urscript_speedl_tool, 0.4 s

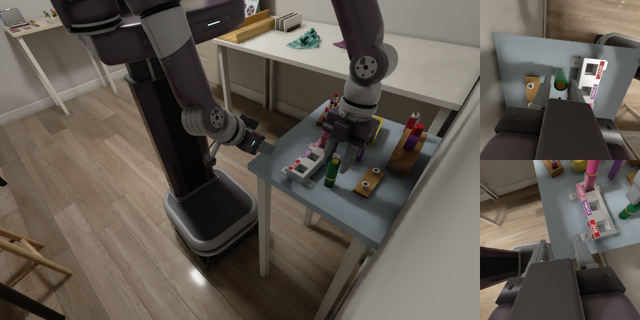R 29 418 500, 52 71 47, 65 2 -76, 51. L 198 414 416, -13 99 -11, -66 0 75, 35. Base. Camera 490, -5 68 73, 100 7 0

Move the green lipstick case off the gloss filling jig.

speedl(in_tool([0.000, 0.000, 0.000, 0.00, 0.00, 0.00]), a=5) # right
rq_move(116) # right
speedl(in_tool([-0.001, 0.000, 0.011, 0.00, 0.00, 0.00]), a=5) # left
rq_move(159) # left
set_base([0.000, 0.000, 0.000])
